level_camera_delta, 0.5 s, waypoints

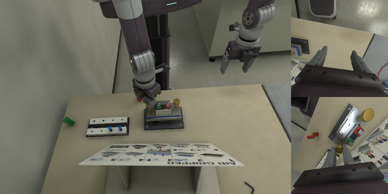R -45 569 384, 0 100 0, 72 0 -69, 25. L 302 527 489, 0 100 -1, 100 0 0, 76. Base. Camera 719, -8 81 58, 99 10 0

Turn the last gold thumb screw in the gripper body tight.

R500500499500627501475 L500500500500500500500 B500500500
